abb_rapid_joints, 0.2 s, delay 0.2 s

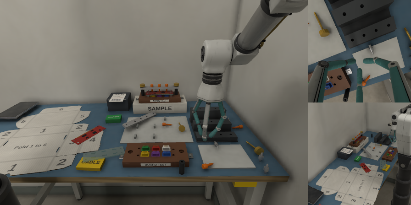R joints 41 93 -77 93 -90 53 -42, 324 -555 62, 1 1 -100, -74 -67 -1, 23, tips 0 -18 200, 16 9 200, -15 9 200. Torso joints 527. Base. Camera -218 -435 435, 91 11 -41, 10 -99 -4
MoveAbsJ [40.8,92.5,-77.0,92.8,-89.6,53.4,-41.9], vmax, fine, tool0;
g_MoveTo 23.3;
Set_thumb [0.0,-18.3,199.7];
Set_index [15.7,8.9,199.6];
Set_middle [-15.5,8.8,199.5];
Set_torso [527.2];
Set_base [0.0,0.0,0.0];

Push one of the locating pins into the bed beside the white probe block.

MoveAbsJ [40.7,90.2,-76.3,83.8,-85.8,53.7,-42.5], vmax, fine, tool0;
g_MoveTo 23.8;
Set_thumb [0.0,-18.5,199.7];
Set_index [16.0,8.9,199.7];
Set_middle [-15.9,8.9,199.6];
